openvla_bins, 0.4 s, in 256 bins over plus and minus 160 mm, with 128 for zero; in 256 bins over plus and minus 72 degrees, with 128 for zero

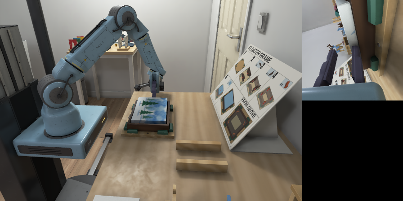R 12 -19 923, -9 66 -74, 4 75 66, 30. Camera 1249, -3 -90 -44

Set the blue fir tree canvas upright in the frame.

127 131 122 128 128 128 106
